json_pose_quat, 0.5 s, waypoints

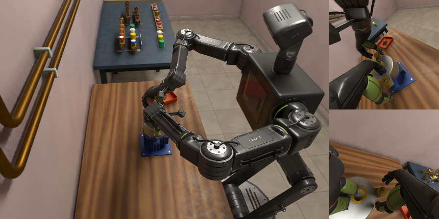R 472 -192 963, 0 0 -100, 81 -58 0, 60, tips 15 9 124, 24 84 125, 6 84 125, -10 41 64, -22 40 58. L 472 -45 962, 0 0 -100, 3 100 0, 60, tips 15 -9 124, 24 -84 125, 6 -84 125, -10 -41 64, -22 -40 58. Base. Camera 552 734 1772, -11 -74 -66, -99 13 2
{"right": {"position": [0.472, -0.192, 0.963], "rotation": [0.001, -0.889, -0.458, 0.001], "gripper": 0.060, "thumb": [0.015, 0.009, 0.124], "index": [0.024, 0.084, 0.125], "middle": [0.006, 0.084, 0.125], "ring": [-0.010, 0.041, 0.064], "little": [-0.022, 0.040, 0.058]}, "left": {"position": [0.472, -0.045, 0.962], "rotation": [0.002, 0.017, 1.000, 0.001], "gripper": 0.060, "thumb": [0.015, -0.009, 0.124], "index": [0.024, -0.084, 0.125], "middle": [0.006, -0.084, 0.125], "ring": [-0.010, -0.041, 0.064], "little": [-0.022, -0.040, 0.058]}, "base": [0.000, 0.000, 0.000]}

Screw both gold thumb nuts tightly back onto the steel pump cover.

{"right": {"position": [0.467, -0.206, 1.005], "rotation": [0.040, -0.870, -0.491, -0.039], "thumb": [0.015, 0.010, 0.124], "index": [0.025, 0.084, 0.125], "middle": [0.005, 0.084, 0.126], "ring": [-0.010, 0.040, 0.066], "little": [-0.021, 0.039, 0.059]}, "left": {"position": [0.467, -0.031, 1.005], "rotation": [-0.005, -0.043, 0.999, -0.028], "gripper": 0.061, "thumb": [0.015, -0.008, 0.125], "middle": [0.006, -0.085, 0.125], "ring": [-0.010, -0.041, 0.066], "little": [-0.021, -0.039, 0.060]}}
